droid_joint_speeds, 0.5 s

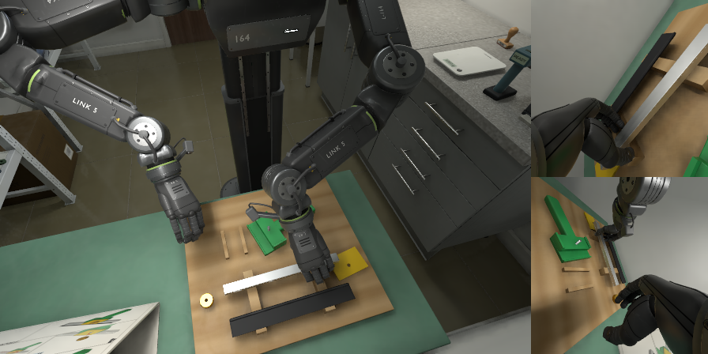R joints 86 75 -122 129 12 -43 58, 444 -271 103, 23 -21 -95, 86 50 10, 38, tips 12 14 105, 17 65 106, 4 65 105, -11 65 102, -23 67 92. L joints 69 0 -100 66 33 -76 77, 570 -44 47, 0 24 -97, -100 0 0, 32, tips 12 -17 104, 18 -61 105, 3 -62 105, -10 -62 102, -23 -64 92. Torso joints 821. Base. Camera 745 -173 613, -60 15 -79, 26 96 -2

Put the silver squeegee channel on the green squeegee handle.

[0.00, 0.00, 0.00, 0.00, 0.00, 0.00, 0.00, 0.53, 0.000, 0.000, 0.000, 0.000, 0.000, 0.000, 0.000, 0.000, 0.000, 0.000, 0.000, 0.000, 0.000, 0.000, 0.000, 0.00, 0.00, 0.00, 0.00, 0.00, 0.00, 0.00, 0.79, 0.000, -0.014, 0.000, 0.000, 0.013, 0.000, 0.000, 0.013, 0.000, 0.000, 0.017, 0.000, 0.000, 0.017, 0.000, 0.000, 0.000, 0.000, 0.000]
